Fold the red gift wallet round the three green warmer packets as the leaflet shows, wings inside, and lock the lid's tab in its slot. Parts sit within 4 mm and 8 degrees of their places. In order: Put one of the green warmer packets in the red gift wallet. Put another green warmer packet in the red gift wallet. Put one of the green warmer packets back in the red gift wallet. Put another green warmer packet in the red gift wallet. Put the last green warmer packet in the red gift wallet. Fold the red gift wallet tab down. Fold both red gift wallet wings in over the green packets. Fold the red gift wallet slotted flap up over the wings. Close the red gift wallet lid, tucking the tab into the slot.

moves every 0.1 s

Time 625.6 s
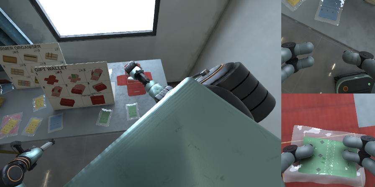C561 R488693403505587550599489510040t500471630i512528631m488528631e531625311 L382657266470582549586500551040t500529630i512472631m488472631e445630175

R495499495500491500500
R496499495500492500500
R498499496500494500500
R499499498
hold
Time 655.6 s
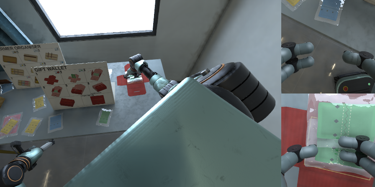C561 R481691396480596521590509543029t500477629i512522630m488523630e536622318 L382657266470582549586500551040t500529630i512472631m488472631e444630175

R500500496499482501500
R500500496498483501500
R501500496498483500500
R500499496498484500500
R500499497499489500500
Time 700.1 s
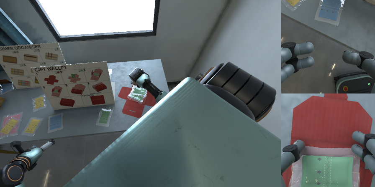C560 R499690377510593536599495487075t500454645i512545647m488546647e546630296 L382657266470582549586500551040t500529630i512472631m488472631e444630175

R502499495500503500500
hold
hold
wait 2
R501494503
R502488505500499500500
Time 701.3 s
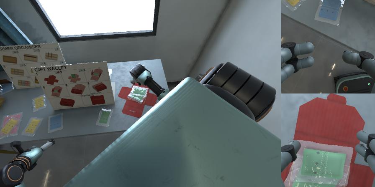C560 R500684376507594533600492502096t500443646i512556647m488556647e550630298 L382657266470582549586500551040t500529630i512472631m488472631e444630175

R499500492495482498500i500515500
R499500491495482498500t500491500i500509499
R500500491495482498500t500497500
R500500491495481498500i500502500m500501500
R499499491495481498500
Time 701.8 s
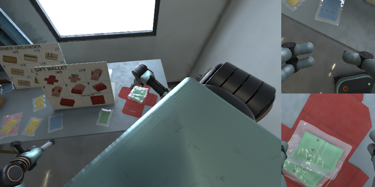C560 R499684371501596526593490535126t500426646i512572646m488573647e553629298 L382657266470582549586500551040t500529630i512472631m488472631e444630175

R499499491495482498500
R499500492495482498500
R499500492495482498500
R499500491495482497500
R499499491496481497500
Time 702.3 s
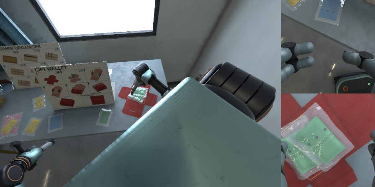C560 R498684367498598517576490565126t500426646i512573647m488573647e554629299 L382657266470582549586500551040t500529630i512472631m488472631e444630175

R498500491496482498500
R499500491495482498500
R499500491495482498500
R498499492495481498500
R498500492495481498500
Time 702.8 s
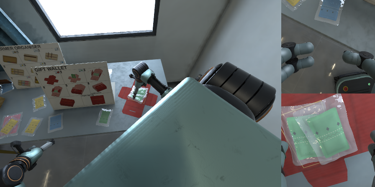C560 R497685362498600508550494587126t500426646i512573647m488573647e553629300 L382657266470582549586500551040t500529630i512472631m488472631e444630175

R498500492495483498500
R499500491495484498500
R499499493497487498500
R500500495498491499500
R500503498499495499500
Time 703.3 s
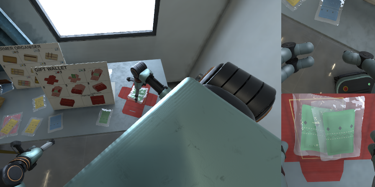C560 R496685359499600501526499597126t500426646i512573647m488573647e551629300 L382657266470582549586500551040t500529630i512472631m488472631e444630175

R501507499
R500509499
R501510499
R501509499
R501508499t500504500i500496500m500496500
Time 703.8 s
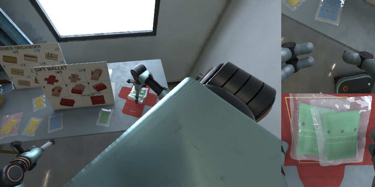C560 R497690359500600500524499597126t500426646i512573647m488573647e550629299 L382657266470582549586500551040t500529630i512472631m488472631e444630175

R500505498t500512500i500488500m500488500
R499501498m500488500
R500499497i500497500m500496500
R500499497t500505501i500497501m500496501
R500499497t500515502i500489502m500489502
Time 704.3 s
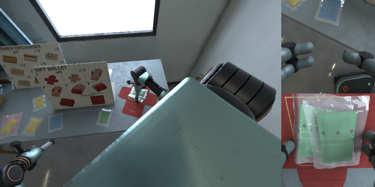C560 R496691358500600501524499597109t500437646i512564647m488563647e549630298 L382657266470582549586500551040t500529630i512472631m488472631e444630175

R500499498t500498500i500498500m500497500
R500499498t500500499i500499499m500499499
R500500498t500504500i500498500m500497500
R500499497t500519501i500487501m500487501
R500499497t500526500i500481501m500480501
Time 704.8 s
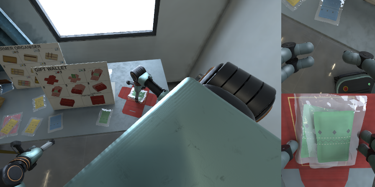C560 R496691357500600501524499597093t500445647i512556648m488555648e549630297 L382657266470582549586500551040t500529630i512472631m488472631e444630175

Rt500517499i500487500m500487500
Rt500506499i500495499m500495499
Rt500499499m500498499
Rt500497499i500500499m500499499
Rt500499499i500499499m500498499
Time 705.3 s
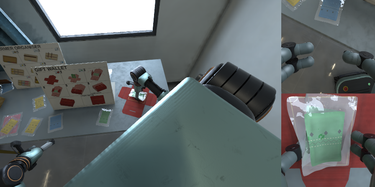C560 R496691356500600501524499597069t500458646i512544647m488544647e549630297 L382657266470582549586500551040t500529630i512472631m488472631e444630175

Rt500498499i500500499
Rt500498500m500499499
R500499499
hold
hold
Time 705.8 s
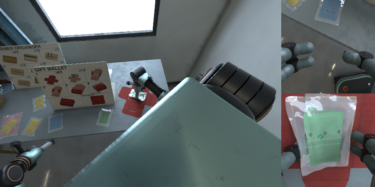C560 R496691356500600501524499597071t500455646i512544647m488543646e549630297 L382657266470582549586500551040t500529630i512472631m488472631e444630175

hold
Rt500501500
hold
R500498499t500498500i500503500m500502500
R500497499t500490501i500510501m500510501
R500497498t500484500i500516500m500516500
Rt500485500i500515500m500516500
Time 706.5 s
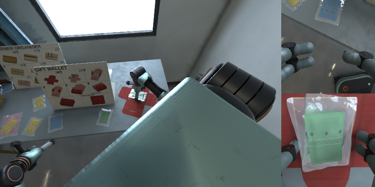C560 R496690356500600501524499597093t500444646i512555647m488554647e549630297 L382657266470582549586500551040t500529630i512472631m488472631e444630175

R500499497
hold
R500500497
hold
R500499497
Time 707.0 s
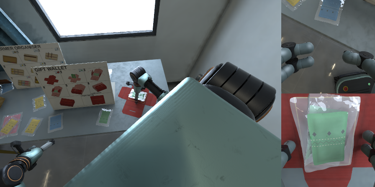C560 R495691355500600501524499597106t500438646i512561647m488561647e549630296 L382657266470582549586500551040t500529630i512472631m488472631e444630175

hold
R500499497
hold
R500499498
R500499498
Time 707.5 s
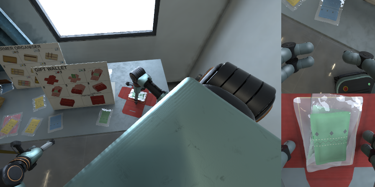C560 R495690354500600501524499597106t500438646i512561647m488561647e549630295 L382657266470582549586500551040t500529630i512472631m488472631e444630175

R500492498
R500483499
R501477499
R501478499
R501485499
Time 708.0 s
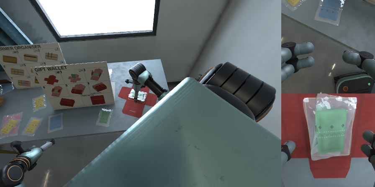C560 R495682354500600501524499597106t500438646i512561647m488561647e550630296 L382657266470582549586500551040t500529630i512472631m488472631e444630175

hold
hold
hold
hold
R500501501t500503500i500498500m500497500
R500502502t500506500i500496500m500495500
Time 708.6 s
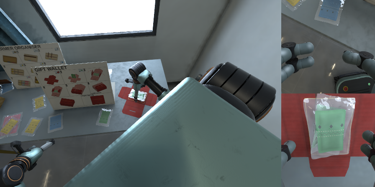C560 R495682354500600501524499597104t500439646i512560647m488560647e550630297 L382657266470582549586500551040t500529630i512472631m488472631e444630175

R499503502t500505500m500495500
R499503501500501500500i500496500m500495500
R499503501i500496500m500496500
R500504502t500501500i500496500
R500506501t500502500
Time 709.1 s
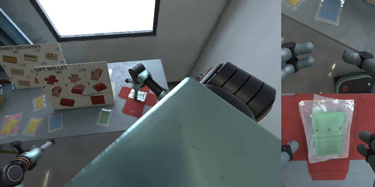C560 R494684355500600500525500597094t500443646i512555647m488554646e549630297 L382657266470582549586500551040t500529630i512472631m488472631e444630175

R501508500t500501500i500498500m500497500
R500509499499500501500t500510501i500492501m500491501
R500510499t500502500i500498500m500497500
R501510500t500500499i500501500m500502500
R501510499t500496499
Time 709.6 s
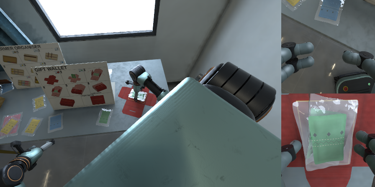C560 R494690356500600499525501597087t500447646i512552647m488551647e548630297 L382657266470582549586500551040t500529630i512472631m488472631e444630175

hold
R500501499
R500499500500500500500
hold
hold
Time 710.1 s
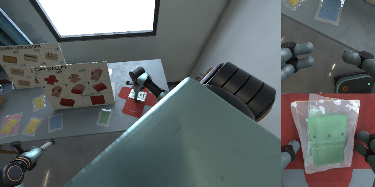C560 R494691355500600499525501597091t500445646i512553647m488553647e548630297 L382657266470582549586500551040t500529630i512472631m488472631e444630175

Rt500506500i500498500m500497500
Rt500507500i500496500m500495500
hold
Ri500496500m500495500
Ri500496500
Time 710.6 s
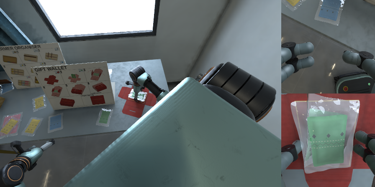C560 R494691355500600499525501597080t500452645i512549647m488548647e548630297 L382657266470582549586500551040t500529630i512472631m488472631e444630175

hold
Rt500498500i500499500
R501499500t500499500m500498500
hold
Ri500499500
R501500500t500501500m500498500
hold
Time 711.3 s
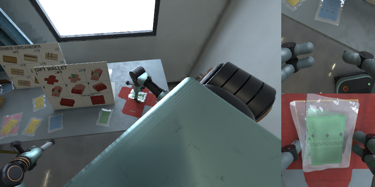C560 R495691356500600499525501597079t500451646i512547647m488546646e548630297 L382657266470582549586500551040t500529630i512472631m488472631e444630175

hold
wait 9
R501498500498500501500
R501497502497500501500t500502500i500499500m500498500
R501497503496500501500i500498500
R502497502495500501500t500502500m500498500
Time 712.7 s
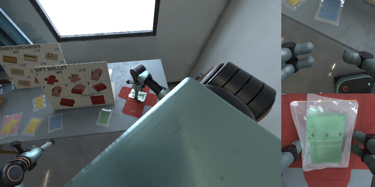C560 R495690357498600494525506597077t500452645i512546647m488545646e548629300 L382657266470582549586500551040t500529630i512472631m488472631e444630175

R502496502493500502500t500502500m500498500
R501495502491500502500t500502500
R501495502490500503500t500502500i500499500m500498500
R501496501490500503500t500502500i500498500m500498500
R502496501491500503500
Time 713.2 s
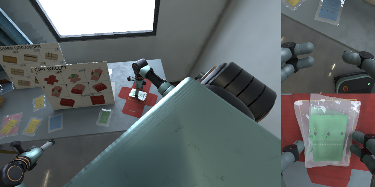C561 R495688357494597478524522594073t500453645i512545647m488543646e548626307 L382657266470582549586500551040t500529630i512472631m488472631e444630175

R501495501491500502500m500498499
R501497501494500501500t500502500
R500498500t500501500m500502500
hold
hold
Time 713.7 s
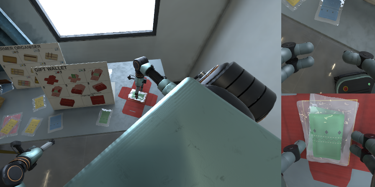C561 R495687357493596472524529593071t500455645i512544647m488543646e547625311 L382657266470582549586500551040t500529630i512472631m488472631e444630175

hold
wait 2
R501491501
R501483501501500500500
R498485498505500499500
R495493493510500497500t500504495i500496494m500496494
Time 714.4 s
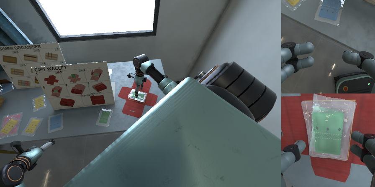C561 R495683358493596474524527593072t500455645i512544647m488544646e549625311 L382657266470582549586500551040t500529630i512472631m488472631e444630175

R491500488514501496500t500508491i500488484m500488484
R489502486517501495500t500511485m500488485
R488503485518501495500t500511488i500490489m500490490
R488504485519501495500t500508492i500490496m500490496
R489504485519501495500i500495499m500497499
